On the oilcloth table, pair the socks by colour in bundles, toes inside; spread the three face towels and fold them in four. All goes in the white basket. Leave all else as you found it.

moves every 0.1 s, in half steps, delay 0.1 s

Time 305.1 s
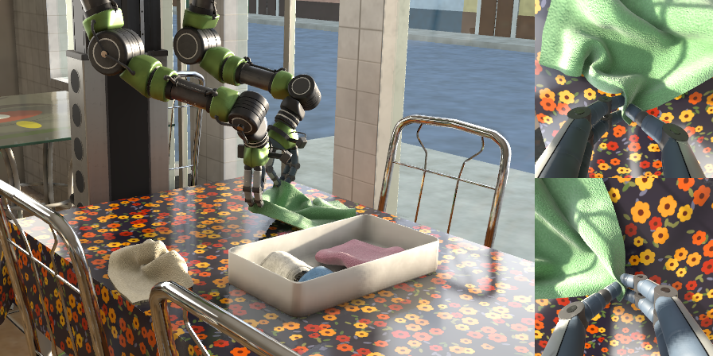C515 R497629697500600500470500405000t500489644i512503646m488504647e415545705 L513628737501600500419500441000t500510644i512494647m488495647e454548789

R472436449500536500500 L515438430
R472436447500532500500 L510438431500502500500
R470436447500530500500 L507436428
R471436445500528500500 L503438427
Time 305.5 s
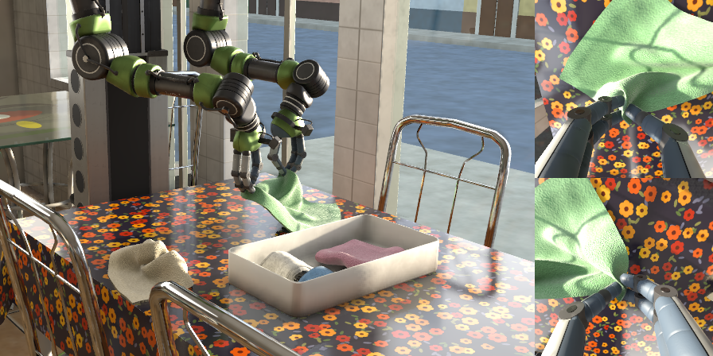C515 R492618688500600501451500413000t500489644i512503646m488504647e406548706 L516618725501600500418501443000t500510644i512494647m488495647e462550787

R469438444500526502500 L499438428
R471438443498524502500 L495438427
R469438442498522502500 L491438429
R469440442500520500500 L489438428
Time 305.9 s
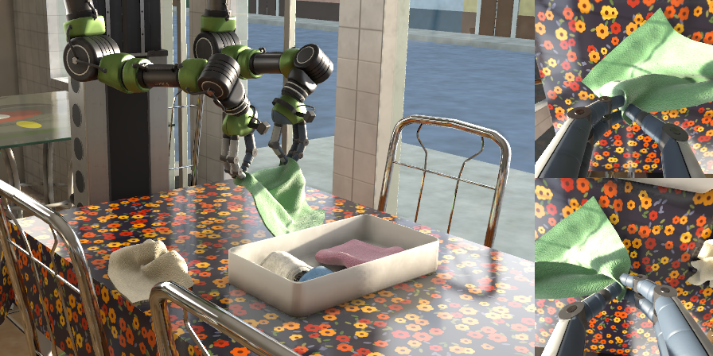C515 R487607677500600500437500422000t500489644i512503646m488504647e401549706 L516607711501600500418501443000t500510644i512494647m488495647e469551783

R472440441500518500500 L489440426
R474442441500518500500 L491440425
R478442440500518500500 L493442425
R482444439498518500500 L498444424498500500500
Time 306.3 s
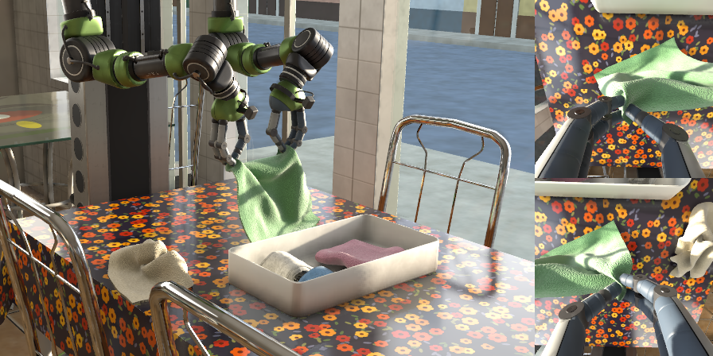C515 R482597667500600501429500430000t500489644i512503646m488504647e399549704 L515596698501600500418501443000t500510644i512494647m488495647e475551777

R484446439498516500500 L500446424
R486448438496516499500 L502446423496500499500
R490448439495514497500 L504446421495502497500
R494450440493514496500 L506450424493502496500
